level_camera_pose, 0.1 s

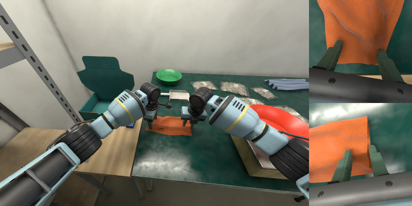R 182 492 376, -2 99 13, 100 3 -8, 32. L -8 501 395, 5 100 -1, -32 1 -95, 64. Base. Head 5 42. Camera 517, 0 67 74, 100 0 0
R546623344498599513600503492032 L498625349505600499468501405064 B500500500 E500500

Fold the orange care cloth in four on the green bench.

R545624344498599513600503492032 L498626349505600499468501405064
